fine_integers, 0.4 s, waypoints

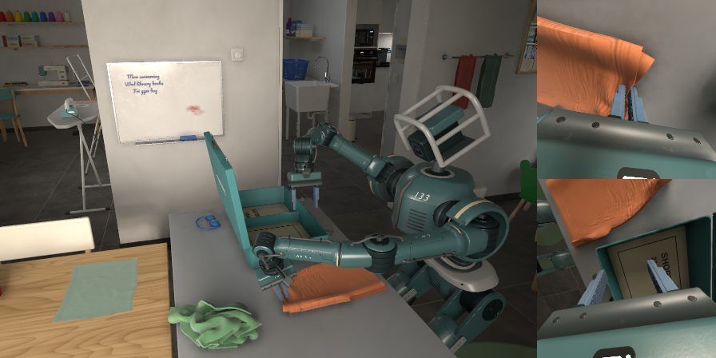R 421 -162 974, 1 17 -98, 100 -2 1, 70. L 570 71 799, -30 -14 -94, 95 0 -31, 8. Base. Camera 861 991 1550, -24 -90 -36, -97 26 0
42127,-16227,97442,-21548,-21132,-1965,6976,56985,7102,79912,-20827,-21336,4739,756,0,0,0

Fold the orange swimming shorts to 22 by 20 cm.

42137,-16230,97414,-21548,-21131,-1962,6976,56735,7096,79966,-20802,-21327,4698,263,3,-3,0
